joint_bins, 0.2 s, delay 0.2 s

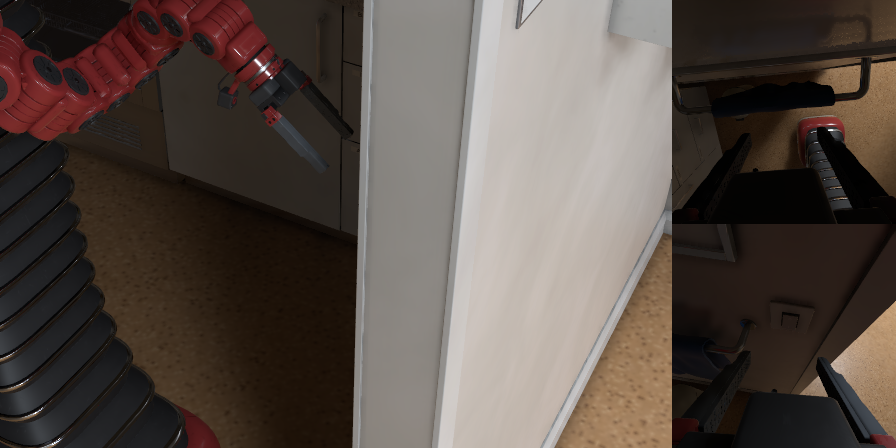R joints -35 14 -29 33 -81 -32 -21, 596 48 1225, 73 7 -68, 9 -100 -1, 80. L joints 63 38 -28 4 21 -39 3, 635 324 1246, 0 0 -100, 0 -100 0, 80. Torso joints 837. Camera 1234 -1110 2184, -37 67 -64, 88 48 1

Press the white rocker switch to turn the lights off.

128 128 128 128 128 128 128 255 128 128 128 128 128 128 128 255 128
